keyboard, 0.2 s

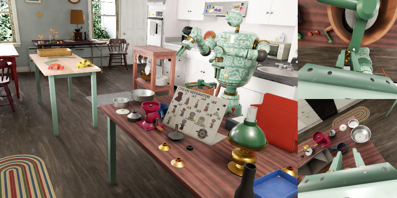R 236 283 1902, -62 77 -18, -27 1 96, 34. L 545 445 1886, 0 100 -2, -33 2 95, 16. Base. Camera 709, 1 32 95, 100 -4 0

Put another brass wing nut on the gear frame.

L> a10 f9 w12 q1 x16
